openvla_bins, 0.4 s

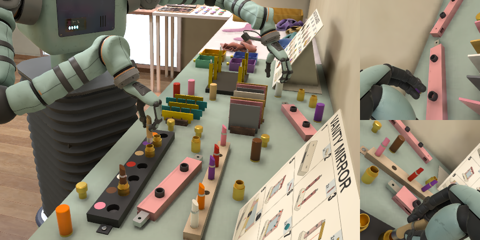R -77 12 905, -1 90 43, 87 23 -45, 7, tips 13 28 104, 20 47 105, 5 49 105. L 323 -145 1207, -2 90 43, -62 -35 70, 49, tips 13 -9 104, 20 -70 105, 5 -70 106. Base. Camera 513, 1 -90 -43

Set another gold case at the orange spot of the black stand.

128 128 128 128 128 128 0 128 128 128 128 128 128 128 128 128 187 119 173 129 102 114 156 128 128 128 128 128 128 128 128 128 128 128 128
